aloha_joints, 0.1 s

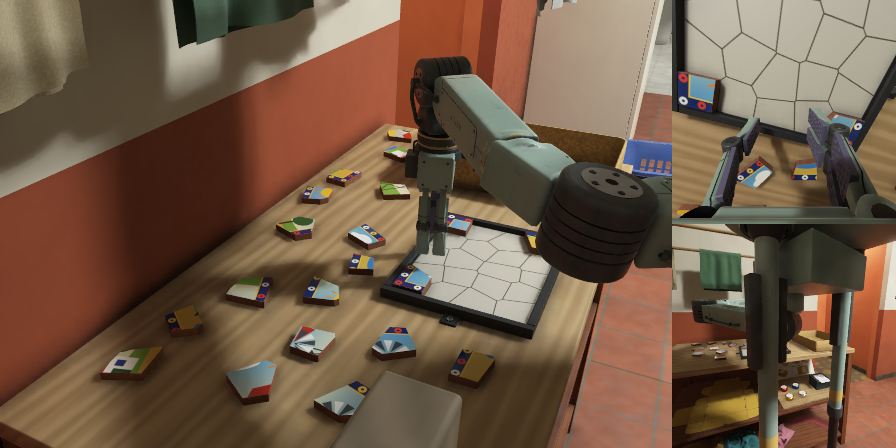R joints -33 97 82 102 81 96 113, 698 -160 55, -1 0 -100, 5 100 -1, 59. Torso joints 554. Base. Camera 707 776 560, 14 -87 -47, -99 -16 0
[-0.573, 1.685, 1.437, 1.774, 1.417, 1.678, 1.973, 0.49, 0.554, 0.000, 0.000, 0.000]

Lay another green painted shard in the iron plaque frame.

[-0.529, 1.687, 1.464, 1.553, 1.450, 1.678, 2.076, 0.49, 0.554, 0.000, 0.000, 0.000]
